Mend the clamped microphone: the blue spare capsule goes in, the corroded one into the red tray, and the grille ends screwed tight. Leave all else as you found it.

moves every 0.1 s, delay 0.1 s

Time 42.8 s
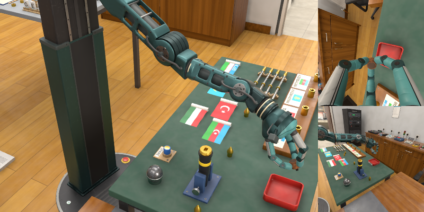C535 R590681434544582463450556566018t500485652i515509652m484509652e505631508

R500520500m519487488e500520500
R500520500m519487488e500520500
R500520500m519487488e500520500
R500520500m519487488e500520500
R500520500m519487488e500520500
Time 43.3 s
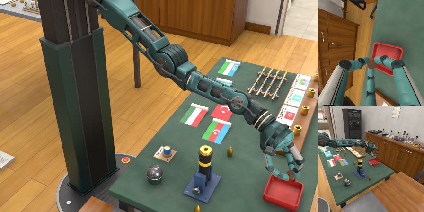C535 R590692434544582463450556566018t500485652i515509652m484509652e505642508

R500520500m519487488e500520500
R500520500m519487488e500521500
R500519500m519487488e500522500
R500516500m519487488e499524501
R500512500m518487488e499520501
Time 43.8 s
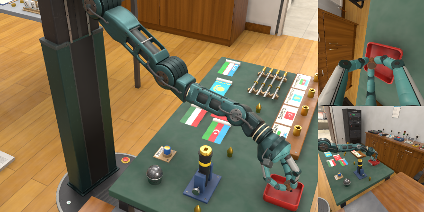C535 R590702434543582463450556566018t500485652i515509652m484509652e505653508

R500507500m518487488e500511501
Rm518487488
Rm518487488
Rm518487489
Rm518487489
